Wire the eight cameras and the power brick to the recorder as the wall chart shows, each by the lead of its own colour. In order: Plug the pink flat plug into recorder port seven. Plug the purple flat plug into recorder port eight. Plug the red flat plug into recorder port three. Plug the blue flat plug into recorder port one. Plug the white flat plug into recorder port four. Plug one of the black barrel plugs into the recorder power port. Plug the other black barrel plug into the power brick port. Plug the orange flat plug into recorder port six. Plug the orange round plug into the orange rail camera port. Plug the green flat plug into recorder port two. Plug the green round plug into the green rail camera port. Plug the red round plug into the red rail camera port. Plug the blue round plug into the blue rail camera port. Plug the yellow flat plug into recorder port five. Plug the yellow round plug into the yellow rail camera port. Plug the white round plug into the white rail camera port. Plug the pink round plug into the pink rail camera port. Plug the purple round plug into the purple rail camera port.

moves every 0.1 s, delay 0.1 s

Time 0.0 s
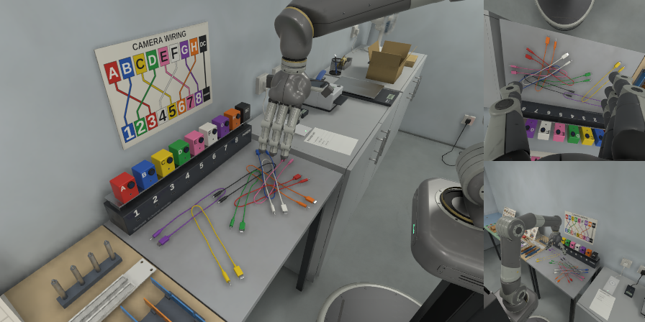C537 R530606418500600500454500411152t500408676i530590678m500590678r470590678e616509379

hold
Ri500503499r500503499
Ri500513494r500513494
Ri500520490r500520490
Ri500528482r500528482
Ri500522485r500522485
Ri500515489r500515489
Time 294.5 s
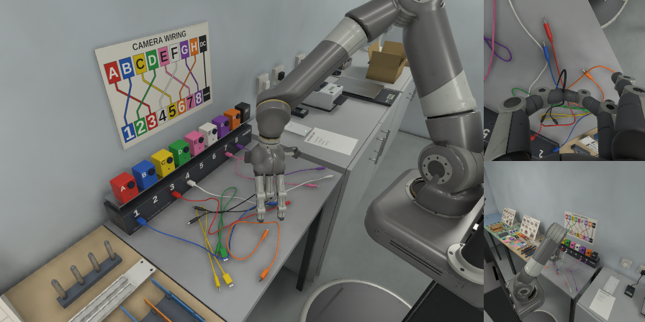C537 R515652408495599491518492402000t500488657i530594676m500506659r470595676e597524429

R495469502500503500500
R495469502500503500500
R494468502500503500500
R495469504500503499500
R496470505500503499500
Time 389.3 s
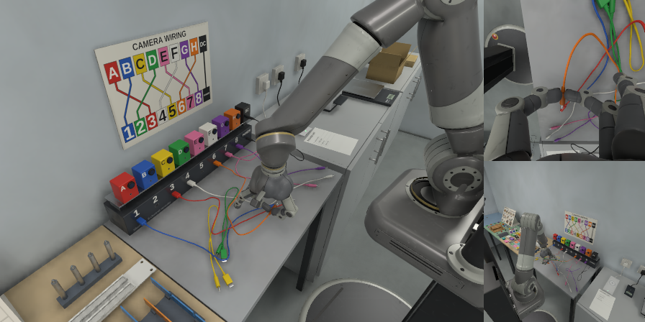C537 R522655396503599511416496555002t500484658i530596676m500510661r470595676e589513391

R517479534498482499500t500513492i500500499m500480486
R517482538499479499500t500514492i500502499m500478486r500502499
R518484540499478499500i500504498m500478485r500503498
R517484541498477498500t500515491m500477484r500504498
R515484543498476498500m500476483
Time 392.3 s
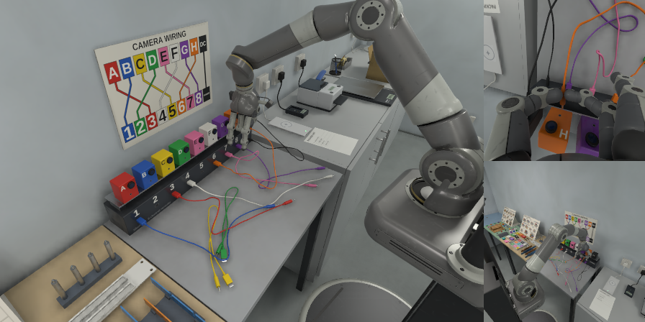C537 R507644489510598518451521415002t500485658i530593677m500510661r470593677e577535430

hold
R496500505498501497500
R492500509497502495500
R492502507498502496500
R495501504i500501500r500501500
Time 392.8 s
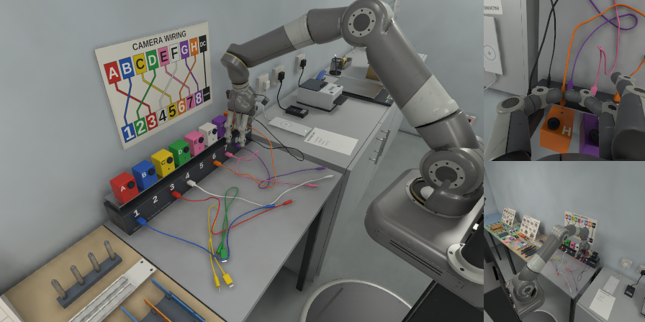C537 R504644491515598515450521416002t500485658i530593676m500510661r470593676e572540432

R497499503
R497500503
R496500503
R496499502
Rt500510494m500482488
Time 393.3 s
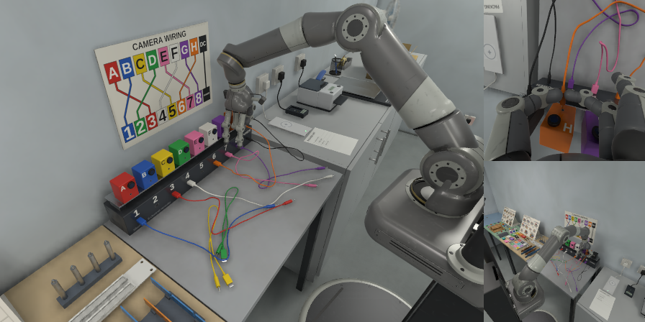C537 R503644492516598515450521416002t500485658i530594676m500510661r470594676e571542433

Rt500512493m500480486
Rt500513492m500477484
Rt500515491m500475482
Rt500517489m500473479
Rm500472478
R498500501
R500500499
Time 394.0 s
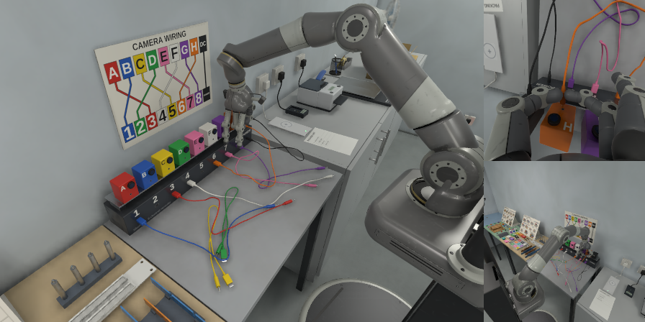C537 R503644493516598515450521416002t500485658i530594676m500510661r470594676e571542433

R503500497
R504500496
R503499497t500514491i500499501m500476482r500499501
R505499497501499501500t500511494i500495502m500480487r500495502
R506500496501498502500t500508496i500496502m500485490r500496502
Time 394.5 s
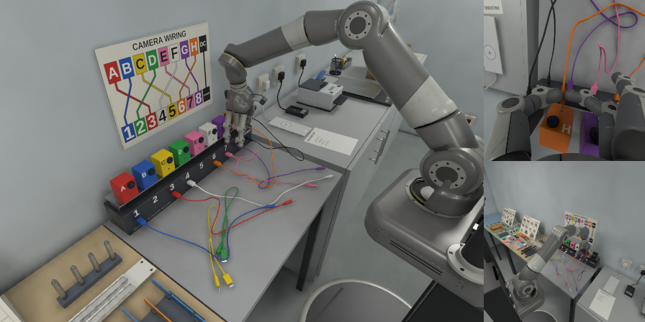C537 R505644491515598516450521416002t500485658i530593677m500510661r470593677e573539432

R505499497500498502500i500499500r500498500
R501499499500499501500i500502499r500502499
hold
R499500499
hold
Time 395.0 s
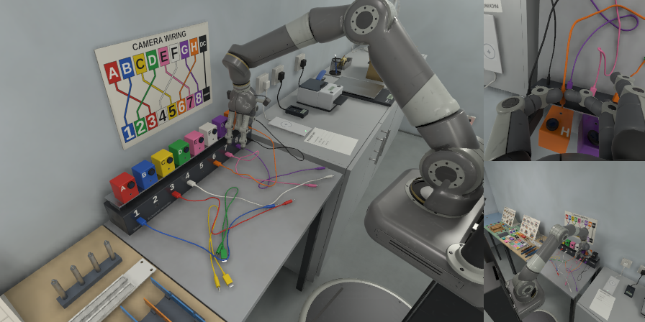C537 R506644490513598517452521415002t500485659i530593677m500510661r470593677e574538431

hold
Ri500502499r500502499
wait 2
R498500503499500499500
R496501505
R495502505
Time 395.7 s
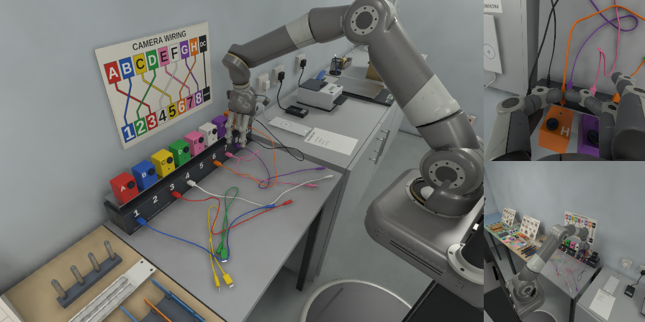C537 R505644491514598516452521415002t500485659i530594676m500510661r470594676e573539432

R496500504
R497500503
R496500503
R496500503
R497499503t500509495m500483489
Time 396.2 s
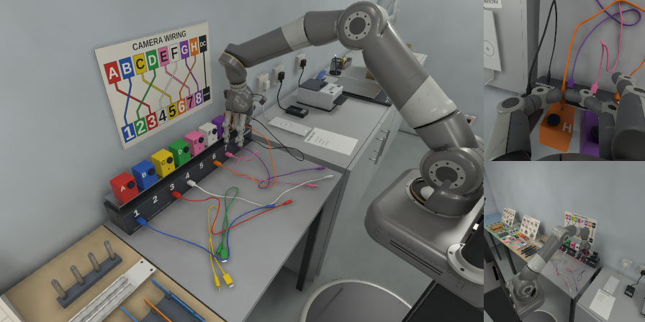C537 R503644493514598515452520415002t500484659i530594676m500510661r470594676e571542433

Rt500511494m500481487
Rt500513492m500478484
R497499502t500514491m500476482
Rt500516490m500474479
Rt500517489m500471477
